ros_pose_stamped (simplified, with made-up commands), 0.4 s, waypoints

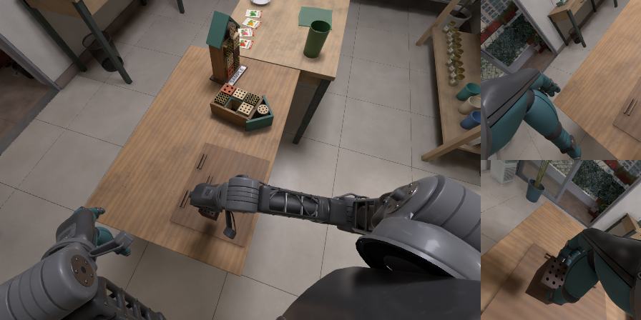R 369 -66 160, 1 1 -100, 90 44 1, 49, tips 15 10 124, 23 74 126, 6 74 126, -10 40 59. L 439 130 318, 0 0 -100, -100 0 0, 96, tips 15 12 123, 21 -106 124, 4 -106 125, -13 -107 122. Base. Camera 202 -43 795, 29 -30 -91, -71 -70 0
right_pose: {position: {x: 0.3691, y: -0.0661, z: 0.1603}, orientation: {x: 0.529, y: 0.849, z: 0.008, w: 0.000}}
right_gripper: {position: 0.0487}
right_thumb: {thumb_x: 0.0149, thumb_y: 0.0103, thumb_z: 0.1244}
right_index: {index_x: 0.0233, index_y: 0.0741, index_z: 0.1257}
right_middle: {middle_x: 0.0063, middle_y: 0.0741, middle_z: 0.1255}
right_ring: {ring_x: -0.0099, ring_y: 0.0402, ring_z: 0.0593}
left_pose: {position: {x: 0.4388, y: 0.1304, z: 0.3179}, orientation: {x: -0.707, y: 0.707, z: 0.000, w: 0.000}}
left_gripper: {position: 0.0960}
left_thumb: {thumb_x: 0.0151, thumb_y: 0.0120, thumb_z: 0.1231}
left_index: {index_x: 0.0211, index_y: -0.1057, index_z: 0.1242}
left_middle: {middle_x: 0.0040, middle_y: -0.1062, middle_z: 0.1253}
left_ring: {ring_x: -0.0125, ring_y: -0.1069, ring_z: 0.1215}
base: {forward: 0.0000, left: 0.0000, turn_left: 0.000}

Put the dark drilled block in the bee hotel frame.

right_pose: {position: {x: 0.4257, y: -0.1432, z: 0.1873}, orientation: {x: 0.546, y: 0.838, z: 0.008, w: 0.005}}
right_gripper: {position: 0.0339}
right_thumb: {thumb_x: 0.0152, thumb_y: 0.0266, thumb_z: 0.1225}
right_index: {index_x: 0.0226, index_y: 0.0659, index_z: 0.1245}
right_middle: {middle_x: 0.0060, middle_y: 0.0659, middle_z: 0.1235}
right_ring: {ring_x: -0.0099, ring_y: 0.0419, ring_z: 0.0557}
left_pose: {position: {x: 0.4389, y: 0.1301, z: 0.3179}, orientation: {x: -0.707, y: 0.707, z: 0.000, w: 0.000}}
base: {forward: 0.0001, left: 0.0000, turn_left: 0.000}
